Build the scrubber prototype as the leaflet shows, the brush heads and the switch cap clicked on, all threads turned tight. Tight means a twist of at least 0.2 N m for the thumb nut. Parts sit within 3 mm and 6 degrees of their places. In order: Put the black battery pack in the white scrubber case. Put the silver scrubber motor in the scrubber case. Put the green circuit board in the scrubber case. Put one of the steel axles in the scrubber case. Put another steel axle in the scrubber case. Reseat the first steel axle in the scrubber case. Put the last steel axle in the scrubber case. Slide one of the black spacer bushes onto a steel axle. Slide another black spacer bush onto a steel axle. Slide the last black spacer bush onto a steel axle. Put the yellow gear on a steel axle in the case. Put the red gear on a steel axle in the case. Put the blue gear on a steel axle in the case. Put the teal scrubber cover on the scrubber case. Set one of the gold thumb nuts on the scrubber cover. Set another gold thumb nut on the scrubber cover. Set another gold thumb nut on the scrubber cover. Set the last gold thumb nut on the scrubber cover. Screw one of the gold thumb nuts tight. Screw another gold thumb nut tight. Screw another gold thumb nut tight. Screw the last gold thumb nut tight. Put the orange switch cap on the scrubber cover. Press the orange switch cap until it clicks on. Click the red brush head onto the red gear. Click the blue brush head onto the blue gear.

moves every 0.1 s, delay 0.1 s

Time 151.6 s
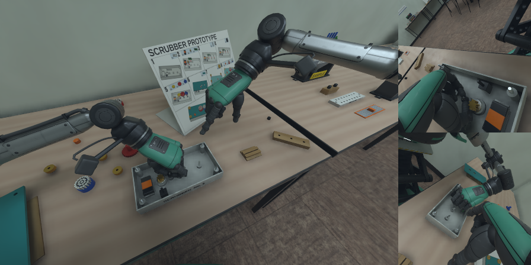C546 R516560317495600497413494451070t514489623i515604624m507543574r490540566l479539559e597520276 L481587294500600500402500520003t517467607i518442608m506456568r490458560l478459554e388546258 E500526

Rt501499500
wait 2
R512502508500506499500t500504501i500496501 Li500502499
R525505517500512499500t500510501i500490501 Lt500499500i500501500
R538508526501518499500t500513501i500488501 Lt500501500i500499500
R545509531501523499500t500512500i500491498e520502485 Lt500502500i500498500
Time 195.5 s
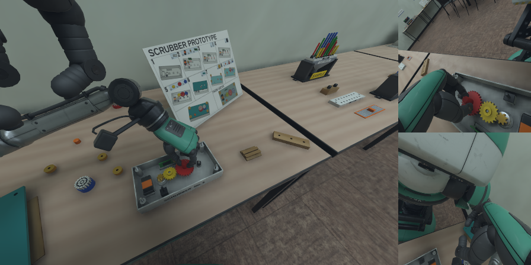C546 R474512268500600500458500409010t518529606i517565608m506543574r490540566l478539560e558495280 L491579299500600500403500524004t516467624i516440626m507455563r490458556l478459551e397545268 E500526

Lt500501500i500498500
Lt500502500i500497500
Lt500503500i500497500
Lt500508500i500492500m500502503r500500503l500501502
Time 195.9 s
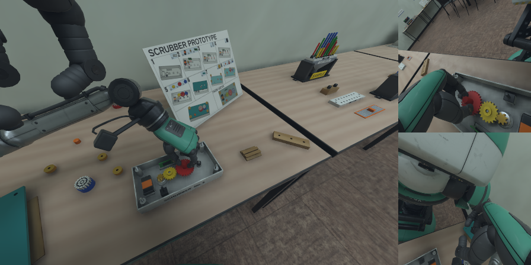C546 R474512268500600500458500409010t518529606i517565608m506543574r490540566l478539560e558495280 L491579299500600500403500524008t516469624i516437626m507455563r490458556l478459551e397545268 E500526

Lt499513500i499487500m500501506r500501504l501502505
Lt499513500i499487500m500500506r500502507l500501504
Lm500500506
Lm500500505r500500504l500500502
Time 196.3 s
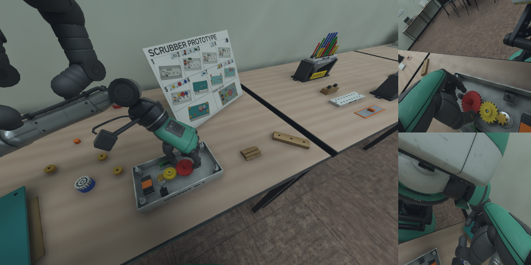C546 R474512268500600500458500409010t518529606i517565608m506543574r490540566l478539560e558495280 L491579299500600500403500524027t515482624i515423626m507456569r490460562l478460556e397545268 E500526

Lt500502500m500500504r500500502
Lr500500502l501500502
hold
Lr500500501l501500502
hold
L498491501500499500500
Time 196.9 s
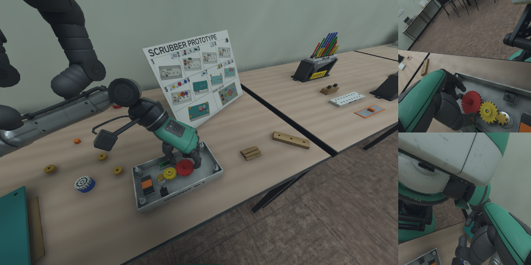C546 R474512268500600500458500409010t518529606i517565608m506543574r490540566l478539560e558495280 L491579299500600500403500524031t515485624i515422626m506456574r490460566l479460558e397545268 E500526

L494478503500498500500l500501501
L480475510500494500500
R500499499 L460485520500488500500
L445496527500483500500e472491470
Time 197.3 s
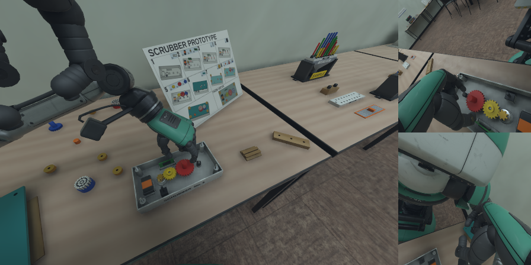C546 R474512268500600500458500409010t518529606i517565608m506543574r490540566l478539560e557495280 L487572301500600500402500520031t515485624i515422626m506456574r490460566l479461560e395543267 E500526

L440500529500482500500e473490468
L440500530500482500500
L441500530500482500500
L441500530500482501500
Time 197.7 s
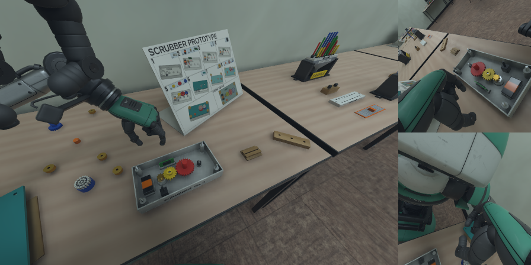C546 R474512268500600500458500409010t518529606i517565608m506543574r490540566l478539560e558494279 L464571312501600500400501495031t515485624i515422626m506456574r490460566l478461560e384539254 E500526

L441500530500482501500
L440500529500482501500
L440500527500481500500
L439499526500480500500e495493490
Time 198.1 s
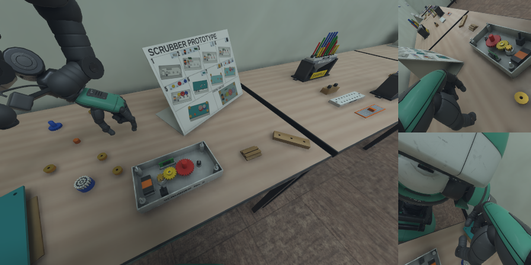C546 R474512268500600500458500409010t518529606i517565608m506543574r490540566l478539560e558494279 L438571325500600500405500469031t515485624i515422626m506456574r490460566l478461560e380537246 E500526

L438499523500479501500
L437499520501478501500
L436500517501476501500
L435500515500475501500
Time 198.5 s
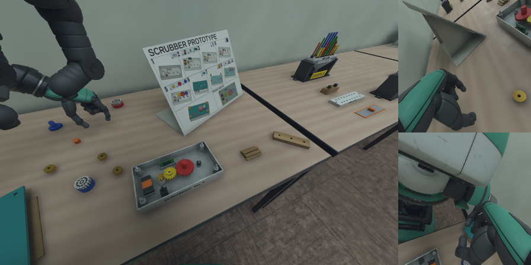C546 R474512268500600500458500409010t518529606i517565608m506543574r490540566l478539560e558494280 L412571335501600500419500442031t515485624i515422626m506456574r490460566l478461560e378535242 E500526

L435500513500475501500
L435499512500474501500
L435499511501474501500
L439501511501475501500e501496505
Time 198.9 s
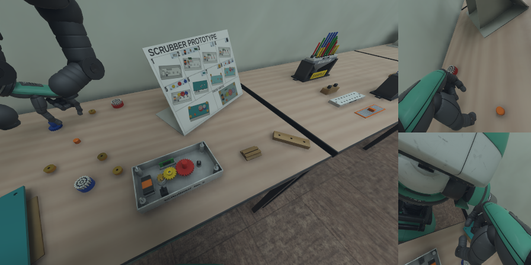C546 R474512268500600500458500409010t518529606i517565608m506543574r490540566l478539560e558494280 L384571341501600499445500416031t515485624i515422626m506456574r490460566l478461560e377535241 E500526

L444505510500477501500
L458509508500483501500
L477515505500491501500
L492515503500496501500
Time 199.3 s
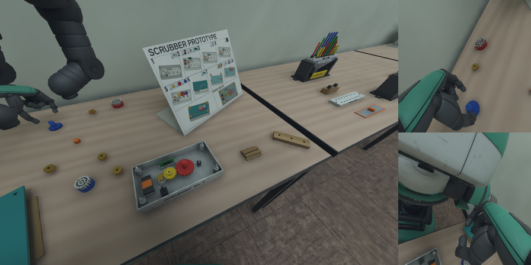C546 R474512268500600500458500409010t518529606i517565608m506543574r490540566l478539560e558494279 L361573345501600500475500403031t515485624i515422626m506456574r490460566l478461560e378534244 E500526

L499511501
L501505500
L501502500
hold
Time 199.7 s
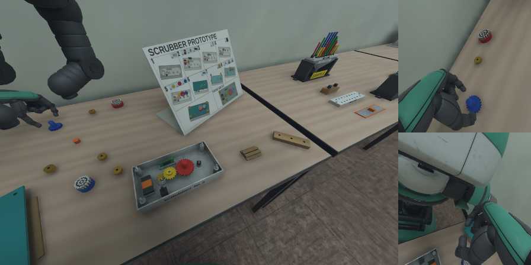C546 R474512268500600500458500409010t518529606i517565608m506543574r490540566l478539560e558494279 L359578345500600499478499402031t515485624i515422626m506456574r490460566l478461560e378535244 E500526

L500500500
hold
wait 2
L499505501t500495500i500505500
L497510503
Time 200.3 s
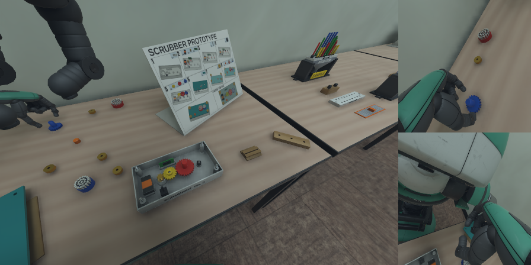C546 R474512268500600500458500409010t518529606i517565608m506543574r490540566l478539560e558494280 L359578346500600500478500402031t515485624i515422626m506456574r490460566l478461560e378536244 E500526

L497512503t500495500i500505500
L498510501t500496500i500506500
L499506500t500496500i500506500
L500502500t500496500i500506500
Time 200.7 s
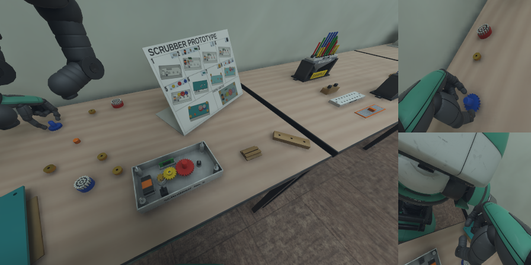C546 R474512268500600500458500409010t518529606i517565608m506543574r490540566l478539560e558494279 L358583346500600499478499402021t515479624i515429626m507456574r490460566l478461560e379537246 E500526

L500500500t500496500i500506500
Lt500496500i500506500
Lt500496500i500506500
Lt500496500i500506500
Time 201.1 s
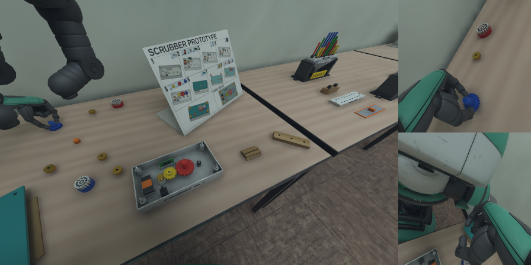C546 R474512268500600500458500409010t518529606i517565608m506543574r490540566l478539560e558494279 L358584347500600500478500402013t515474624i515437626m507456574r490460566l478461560e379537246 E500526

Lt500496500i501506500
Lt500495500i501507500
Lt500495500i501507500
Lt500497499i500505498l500500499
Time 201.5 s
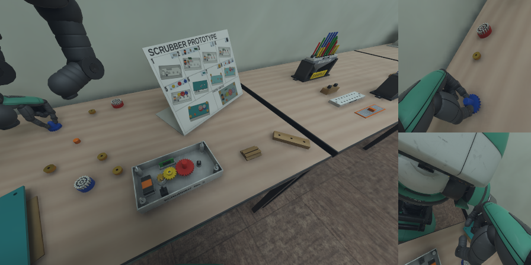C546 R474512268500600500458500409010t518529606i517565608m506543574r490540566l478539560e558494280 L358583347500600500478500402006t515471625i516442627m507456574r490460566l478461560e379537246 E500526

L501498499t501492497i502508496m500500498r500499498l501499498
L502486500t501490497i502509496m500500497r500500497l501500497
L506471500t501489497i502509497m500500497r500500497l501499497
L520462499t501490498i501510497m500500497r500500497
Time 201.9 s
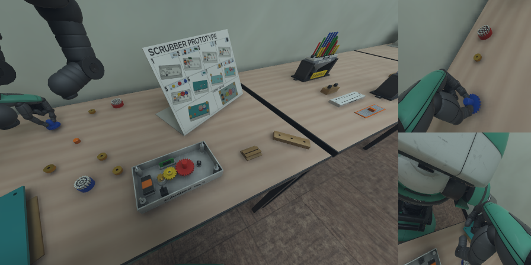C546 R474512268500600500458500409010t518529606i517565608m506543574r490540566l478539560e558494279 L358580347500600500478500402005t515470624i517444626m507456571r490460564l479461557e379537245 E500526

L536463499m500500497r500500497l501500498
L550476499500499500500m500500497r500500497l500500498
L558490499
L562498499m500500497r500499497l500500498e497496492
